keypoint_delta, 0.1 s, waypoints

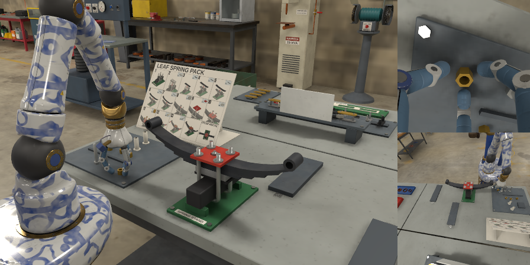R -264 554 1061, 0 100 -1, -65 1 76, 38, tips 0 -27 147, 23 14 147, -23 14 147. Base. Camera 1441, -1 38 93, 100 2 0

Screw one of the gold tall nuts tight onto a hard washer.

R500500500503500496497500503t500501501i500500500m500500500 B500500500
